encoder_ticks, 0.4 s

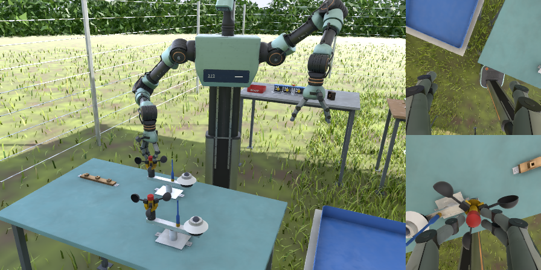R joints -27 43 122 37 -87 147, 292 -362 182, 0 0 -100, -59 -81 0, 27, tips 0 -23 145, 12 20 146, -12 21 146. L joints -21 136 122 121 -49 119, 411 362 452, 0 0 -100, 0 -100 0, 126, tips 0 75 145, 12 -74 147, -12 -74 147. Torso joints 929. Base. Camera 1764 -27 885, -93 -5 -36, -6 100 2
1738,2539,3430,2473,1060,3724,27,0,-23,145,12,20,146,-12,21,146,1808,3599,3434,3422,1495,3402,126,0,75,145,12,-74,147,-12,-74,147,929,0,0,2048

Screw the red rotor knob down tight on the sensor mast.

1738,2539,3430,2475,1060,3102,30,0,-24,146,12,24,146,-12,23,146,1808,3599,3434,3422,1495,3402,126,0,75,145,12,-74,147,-12,-74,147,929,0,0,2048
